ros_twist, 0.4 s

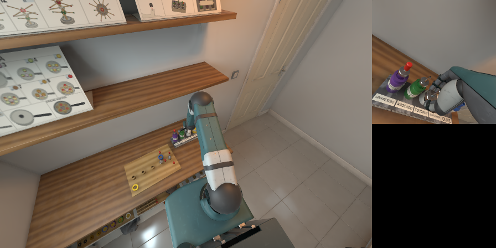R 642 -68 191, 0 0 -100, 99 -15 0, 25, tips 15 27 124, 21 67 125, 4 67 125. Base. Camera 13 147 1059, 61 -21 -76, -33 -94 0

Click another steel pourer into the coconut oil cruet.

twist: {linear: {x: 0.132, y: -0.107, z: 0.004}, angular: {x: 0.00, y: 0.00, z: -0.12}}
gripper: {position: 0.010}
thumb: {thumb_x: 0.000, thumb_y: 0.000, thumb_z: 0.000}
index: {index_x: 0.000, index_y: 0.000, index_z: 0.000}
middle: {middle_x: 0.000, middle_y: 0.000, middle_z: 0.000}
cmd_vel: {linear: {x: 0.000, y: 0.000}, angular: {z: 0.000}}
